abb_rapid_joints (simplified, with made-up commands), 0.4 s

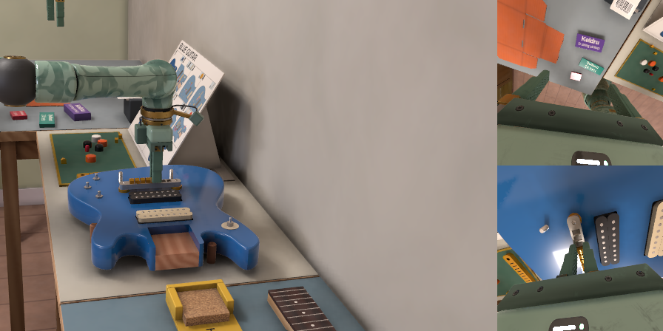R joints 120 72 -112 84 -117 103 -11, 503 -507 86, 0 0 -100, -18 -98 0, 12. L joints 146 53 -112 94 163 -129 85, 489 320 293, 0 0 -100, 0 -100 0, 110. Torso joints 237. Base. Camera -8 -1820 627, 46 82 -34, 88 -47 7
T_ROB_R: MoveAbsJ [120.1,72.4,-112.0,84.3,-116.7,103.3,-11.2], v10, fine, tool0;
T_ROB_R: g_MoveTo 12.1;
T_ROB_L: MoveAbsJ [146.2,52.9,-111.6,93.9,162.5,-128.7,85.2], v10, fine, tool0;
T_ROB_L: g_MoveTo 110.0;
Set_torso [236.5];
Set_base [0.0,0.0,0.0];

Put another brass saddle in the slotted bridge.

T_ROB_R: MoveAbsJ [120.0,72.0,-112.1,83.6,-116.4,103.6,-11.8], v10, fine, tool0;
T_ROB_R: g_MoveTo 27.1;
